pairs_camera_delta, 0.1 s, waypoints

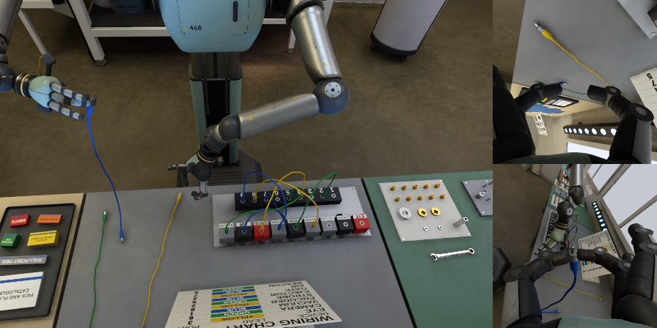R -408 -160 799, 95 26 16, 8 29 -95, 6, tips 0 -14 128, 23 78 145, 0 9 130, -23 79 145. L -194 89 1019, -45 72 53, 59 68 -44, 32, tips 0 25 129, 23 -101 131, 0 -24 131, -23 -102 129. Base. Camera 1049, 5 -56 -83

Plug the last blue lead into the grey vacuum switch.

R: position x=+7 y=+30 z=-44 rotation rx=+4.8 ry=+2.3 rz=+2.5 grip=-6 thumb thumb_x=+0 thumb_y=+15 thumb_z=-10 index index_x=+0 index_y=+0 index_z=+0 middle middle_x=+0 middle_y=-23 middle_z=-18 ring ring_x=+0 ring_y=+0 ring_z=+0 | L: position x=+0 y=+0 z=+1 rotation rx=+0.0 ry=-0.9 rz=-0.2 grip=-1 thumb thumb_x=+0 thumb_y=+0 thumb_z=+0 index index_x=+0 index_y=-2 index_z=-2 middle middle_x=+0 middle_y=+0 middle_z=+0 ring ring_x=+0 ring_y=+0 ring_z=+0 | base forward=+0 left=+0 turn_left=+0.0
